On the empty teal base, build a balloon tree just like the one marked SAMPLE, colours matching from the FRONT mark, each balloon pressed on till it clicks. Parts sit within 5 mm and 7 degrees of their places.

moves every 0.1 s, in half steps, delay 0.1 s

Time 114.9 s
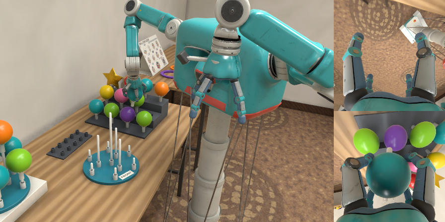C525 R465654623501590544468458585081t500450623i547500623m500545623r453500623e464551646 L531569406500600501437500578126t500573623i573500623m500427623r427500623e597547402

R448500413492500504500
R455506407488500498500
R460508405488502491500e460542452
R463506404490502486500
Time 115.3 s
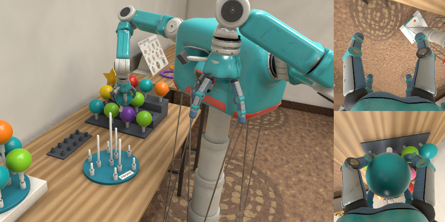C525 R453654604499592539470463588081t500450623i547500623m500545623r453500623e456560640 L531569406500600501437500578126t500573623i573500623m500427623r427500623e597547402

R465506402492502482500
R470512402494502481500
R471516404498502482500
R474528412500502489500
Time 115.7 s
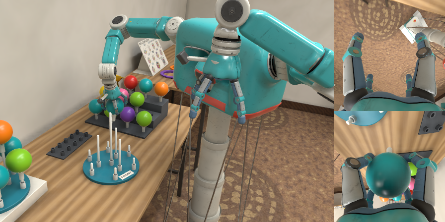C525 R446657582512594533468472590081t500450623i547500623m500545623r453500623e448571626 L531569406500600501437500578126t500573623i573500623m500427623r427500623e597547402

R480538425499500496500
R489544454501500498500
R496540482
R501524496
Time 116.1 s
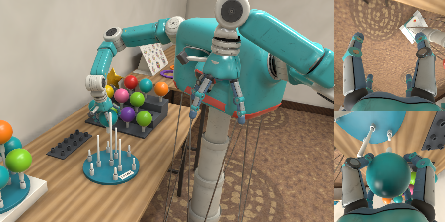C525 R441665566518592534467473591081t500450623i547500623m500545623r453500623e444582611 L531569406500600501437500578126t500573623i573500623m500427623r427500623e597547402

hold
hold
hold
R500516506497500501500
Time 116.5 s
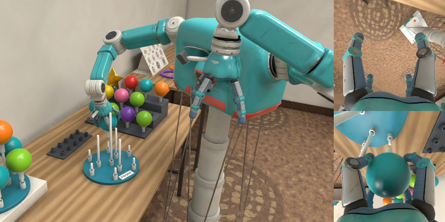C525 R441668565518593534467473591081t500450623i547500623m500545623r453500623e444584610 L531569406500600501437500578126t500573623i573500623m500427623r427500623e597546402

R499534508496500501500
R502534507i478499497r522499497
R501524503i478499497r522499497
R500520500i478499497r522499497
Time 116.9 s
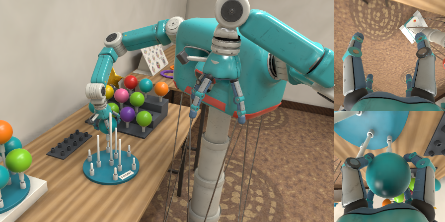C525 R441674566518593532467475591081t500450623i547500623m500545623r453500623e445587610 L531569406500600501437500578126t500573623i573500623m500427623r427500623e597547402

R500518500i478499497r522499497
R502516501i478499497r522499497
R501516503i478499497r522499497
R500512500i478498497r522498497
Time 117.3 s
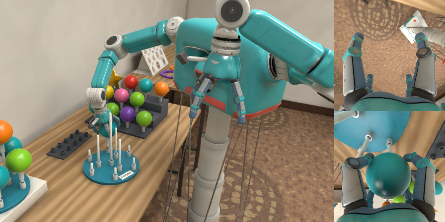C525 R441678566517593532467475591081t500450623i547500623m500545623r453500623e446590608 L531569406500600501437500578126t500573623i573500623m500427623r427500623e597547402

R500508500i478498497r522498497
R502506501i478498497r522498497
R501504503i478498497r522498497
R501496503i478498497r523498497
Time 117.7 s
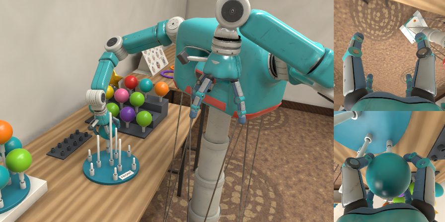C525 R441680566517593532467475591081t500450623i547500623m500545623r453500623e446591608 L532569406500600501437500578126t500573623i573500623m500427623r427500623e597546402

R501488503i478498497r523498497
R501484503i478498497r522498497
R500482500i478498497r522498497
Ri478498497r522498497
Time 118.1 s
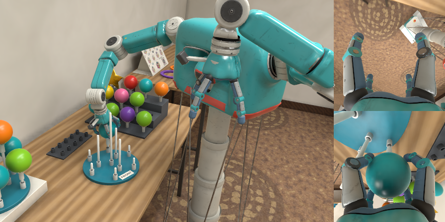C525 R441678566517593532467475591081t500450623i547500623m500545623r453500623e446589609 L531569406500600501437500578126t500573623i573500623m500427623r427500623e597547402

Ri478498497r522498497
Ri478498497r522498497
Ri478498497r522498497
Ri478498497r522498497
R502504501500500500500i478498497r522498497
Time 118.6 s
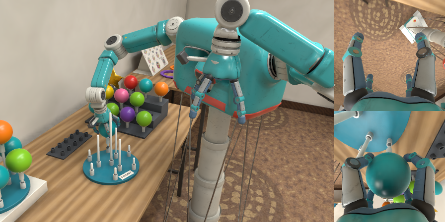C525 R441678566517593532467475591081t500450623i547500623m500545623r453500623e446589609 L531569406500600501437500578126t500573623i573500623m500427623r427500623e597547402

R502512501i478498497r522498497
R501512503i478498497r522498497
R501508503i478498497r522498497
R502504501i478498497r522498497
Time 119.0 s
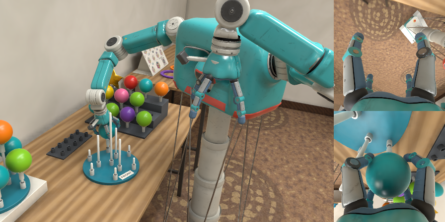C525 R441680566518593532467475591081t500450623i547500623m500545623r453500623e446590608 L531569406500600501437500578126t500573623i573500623m500427623r427500623e597547402

Ri478498497r522498497
Ri478498497r522498497
Ri478498497r522498497
Rt500511499i483498498m500484498r517498498
Rt500504500i494499500m500495500r506499500
R501498503t500499500i501500500m500501500r499500500
Rt500498500i502500500m500502500r498500500
Rt500497500i503500500m500503500r497500500
R502496501t500496500i504500500m500504500r496500500
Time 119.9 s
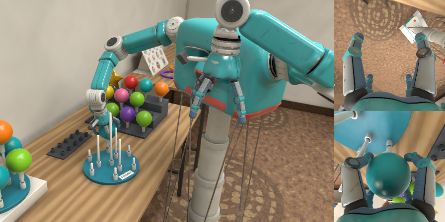C525 R441680566518593532467475591085t500448623i549500623m500547623r450500623e446591608 L531569406500600501437500578126t500573623i573500623m500427623r427500623e597547402

R503492499t500489500i512500500m500514500r488500500
R499482496i512500500m500514500r488500500
R496474492501500503500i510500500
R495468490
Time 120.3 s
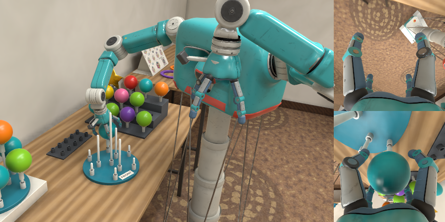C525 R441678565517593532467475591108t500438623i560500623m500559623r440500623e446590608 L531569406500600501437500578126t500573623i573500623m500427623r427500623e597547402

R493460489
R489446494m500501500
R489434502
R491430531
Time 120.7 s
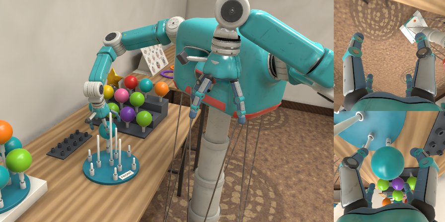C525 R438668563516593532467474591112t500437623i563500623m500562623r438500623e444585608 L531569406500600501437500578126t500573623i573500623m500427623r427500623e597547402

R495432560500502500500
R509446582501504498500
R525468590
R545494580503504499500
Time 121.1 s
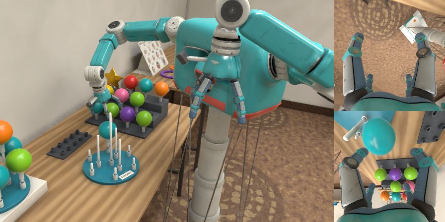C525 R439656577517593532469474591112t500437623i563500623m500563623r438500623e445574620 L531569406500600501437500578126t500573623i573500623m500427623r427500623e597546402

R562516569
R575532557
R580542548500502500500
R582546544
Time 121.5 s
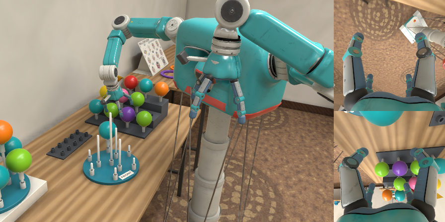C525 R453661591518593533470473592112t500437623i563500623m500563623r438500623e451569632 L531569406500600501437500578126t500573623i573500623m500427623r427500623e597547402

R581546546
R575540557
R567532567
R555526577
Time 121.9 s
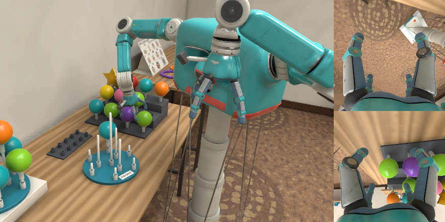C525 R470670603518593533470473592112t500437623i563500623m500563623r437500623e456572638 L531569406500600501437500578126t500573623i573500623m500427623r427500623e597547402

R544522580
R528524563e514490516
R515526540
R507516517
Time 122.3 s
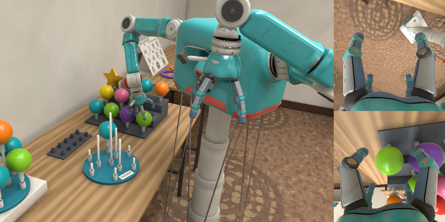C525 R478676618518593533470473592112t500437623i563500623m500563623r437500623e461570644 L532569406500600501437500578126t500573623i573500623m500427623r427500623e597546402

hold
hold
R500498500
hold
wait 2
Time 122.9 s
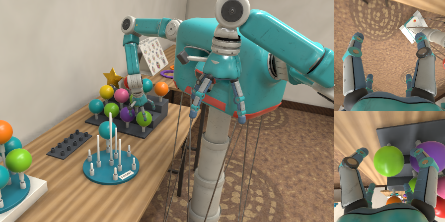C525 R478678619518593533470473592112t500437623i563500623m500563623r437500623e461571644 L531569406500600501437500578126t500573623i573500623m500427623r427500623e597546402

R501498498
hold
R500498500
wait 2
R505518508t500506500i495500500m500495500r506500500
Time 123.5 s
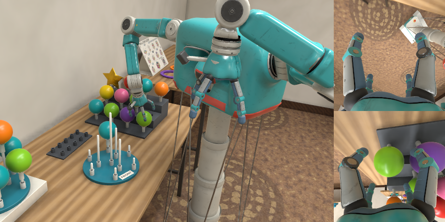C525 R478678619518593533470473592112t500437623i563500623m500563623r437500623e461571644 L531569406500600501437500578126t500573623i573500623m500427623r427500623e597546402

R509538516
R511544517i495500500m500495500r506500500
R511540517i495500500m500495500r506500500
R509534512t500501500i495500500m500495500r506500500
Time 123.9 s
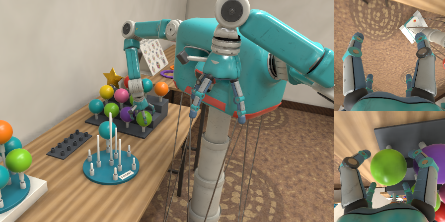C525 R480686622518593533470473592102t500443623i558500623m500558623r443500623e462576644 L531569406500600501437500578126t500573623i573500623m500427623r427500623e597546402

R507526509t500502500i495500500m500495500r506500500
R504512506t500503500i495500500m500494500r506500500
R501502503t500504500i495500500m500494500r506500500
Rt500504500i495500500m500495500r506500500
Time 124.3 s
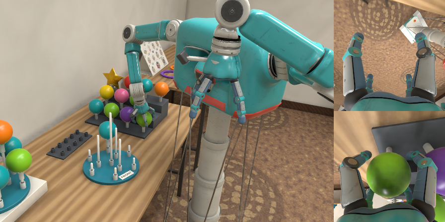C525 R481691623518593533470473592093t500445623i552500623m500552623r450500623e463580644 L531569406500600501437500578126t500573623i573500623m500427623r427500623e597546402

Rt500504500i495500500m500495500r505500500
Rt500504500i499500500m500495500r501500500
Rt500504500m500495500
Rt500500501i498500500m500499500r502500500
Rt500505501i489500500m500491500r511500500
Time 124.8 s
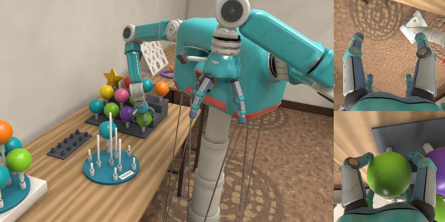C525 R481691623518593533470473592084t500449623i551500623m500547623r452500623e463580644 L531569406500600501437500578126t500573623i573500623m500427623r427500623e597546402

R500496500t500511500i481500499m500483498r519500498
R500484500t500516498i476500497m500477496r524500496
R500468500
R498448499
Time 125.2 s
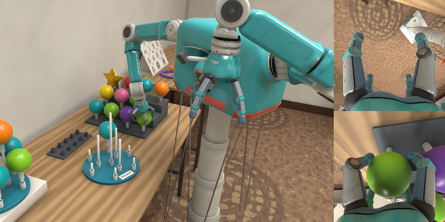C525 R481688623518593533470473592081t500451623i549500623m500545623r454500623e463578644 L531569406500600501437500578126t500573623i573500623m500427623r427500623e597546402

R496430492
R485416476
R476412455
R468420435
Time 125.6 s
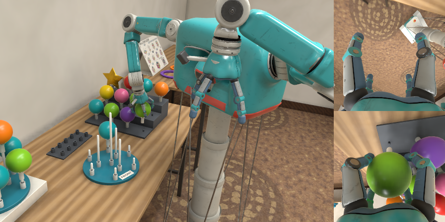C525 R479673619518593533470473592081t500451623i549500623m500545623r454500623e462568646 L531569406500600501437500578126t500573623i573500623m500427623r427500623e597546402

R462434422
R460446415501498498500
R461454409
R464460406
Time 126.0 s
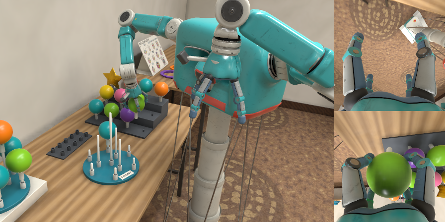C525 R470659602518593533470474592081t500451623i549500623m500545623r454500623e458564641 L531569406500600501437500578126t500573623i573500623m500427623r427500623e597546402

R467462403e460530439
R476458402500498500500
R485454401
R501448404
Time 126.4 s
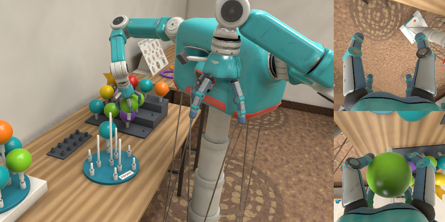C525 R464651580518593533469474591081t500451623i549500623m500545623r454500623e449570629 L531569406500600501437500578126t500573623i573500623m500427623r427500623e597547402

R514442409500498500500
R523440413
R528444410
R523454406
